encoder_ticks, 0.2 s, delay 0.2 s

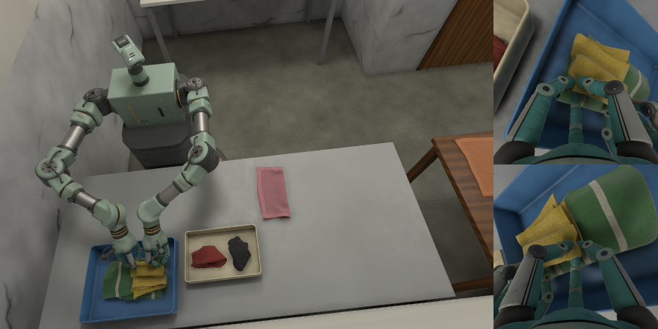R joints 97 20 -108 81 -135 65 25, 709 -87 866, 61 6 -79, -66 -50 -56, 4, tips 0 -13 146, 6 3 147, -9 5 144. L joints 99 9 -113 74 -131 64 30, 708 15 864, 61 -6 -79, 66 -50 55, 6, tips 0 11 145, 6 -4 147, -12 -7 144. Torso joints 263. Base. Camera 946 406 2029, -48 0 -88, 9 99 -5
3150,2279,817,2968,510,2792,2331,4,0,-13,146,6,3,147,-9,5,144,3171,2153,765,2893,552,2780,2393,6,0,11,145,6,-4,147,-12,-7,144,263,0,0,2048

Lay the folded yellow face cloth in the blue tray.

3159,2277,821,2958,563,2810,2289,15,0,7,134,-22,-13,124,13,-8,128,3177,2151,772,2882,602,2798,2348,12,0,-8,134,-21,12,124,9,5,130,263,0,0,2048
